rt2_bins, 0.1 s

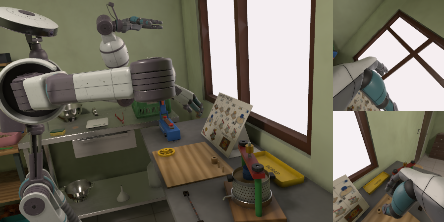R 645 -197 305, 51 25 -83, 27 -95 -11, 38, tips 21 29 153, 34 87 155, 9 87 154. L 610 95 720, 71 -68 -17, -69 -72 3, 119, tips 21 14 152, 30 -130 154, 6 -130 154. Base. Camera 109 -1245 631, 35 90 -26, 92 -38 -11

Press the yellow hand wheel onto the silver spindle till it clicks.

0 126 141 121 124 125 140 173 128 128 128 128 128 128 128 128 128 128 128 128 128 128 128 0 128 128 128 128 128 128 128 128 128 128 128 128
